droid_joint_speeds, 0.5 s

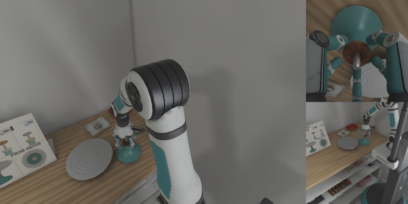R joints 5 16 123 0 42 -82, 492 -32 111, 0 0 -100, 23 97 0, 60, tips 0 -38 147, 37 -12 147, 22 31 147, -22 31 146, -36 -12 147. Torso joints 702. Base. Camera 11 136 799, 62 -46 -64, -59 -81 0

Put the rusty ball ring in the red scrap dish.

[0.00, 0.01, -0.01, -0.02, 0.01, 0.02, 0.62, 0.000, 0.000, 0.000, 0.000, 0.000, 0.000, 0.000, 0.000, 0.000, 0.000, 0.000, 0.000, 0.000, 0.000, 0.000, 0.000, 0.000, 0.000, 0.000]
